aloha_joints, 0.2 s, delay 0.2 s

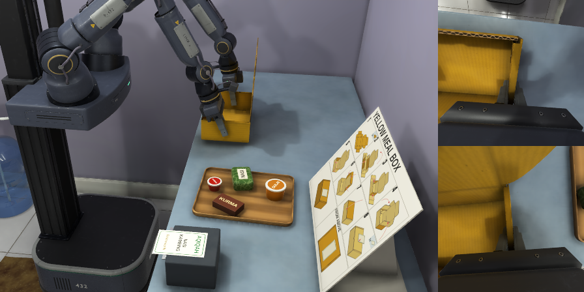R joints -26 59 -24 99 -32 7 -136, 551 -110 850, 38 0 -93, 1 -100 0, 9. L joints -24 62 -26 87 2 27 10, 563 120 849, 17 0 -98, -1 100 0, 9. Torso joints 578. Base. Camera 667 -1394 1593, -9 84 -53, 99 11 2
[-0.414, 1.084, -0.445, 1.517, 0.032, 0.476, 0.172, 0.09, -0.452, 1.037, -0.410, 1.735, -0.567, 0.128, -2.382, 0.09, 0.578, 0.000, 0.000, 0.000]

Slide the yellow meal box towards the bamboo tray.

[-0.412, 1.091, -0.445, 1.509, 0.031, 0.478, 0.172, 0.07, -0.441, 1.041, -0.403, 1.725, -0.566, 0.137, -2.385, 0.07, 0.578, 0.020, -0.020, 0.000]
